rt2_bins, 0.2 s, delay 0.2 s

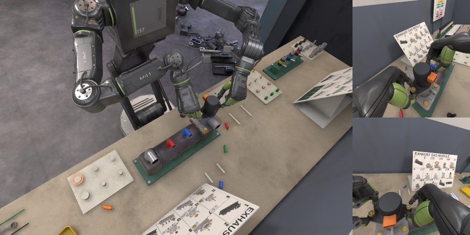R 519 -43 214, 21 38 -90, 87 -50 0, 9, tips 15 30 124, 15 64 125, 7 44 65, -10 42 58, -22 41 52. L 523 59 212, -22 -38 -90, -87 50 0, 9, tips 16 -30 124, 16 -63 125, 7 -44 64, -10 -42 58, -22 -41 52. Base. Camera 769 -378 821, -40 35 -85, 58 81 6

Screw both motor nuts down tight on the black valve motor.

0 129 129 127 129 129 178 229 128 128 128 128 128 128 128 128 128 128 128 129 128 127 129 127 129 128 130 128 179 230 128 128 128 128 128 128 128 128 129 128 128 129 128 128 128 128 128 128
